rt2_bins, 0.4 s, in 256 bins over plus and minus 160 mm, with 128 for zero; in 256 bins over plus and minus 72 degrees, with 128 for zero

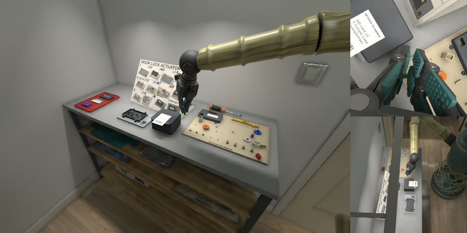R 727 -162 143, 30 2 -95, 10 -99 2, 8. Base. Camera 138 -16 490, 82 -14 -55, -17 -98 0

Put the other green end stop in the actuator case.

0 178 206 128 128 128 128 255 128 128 128
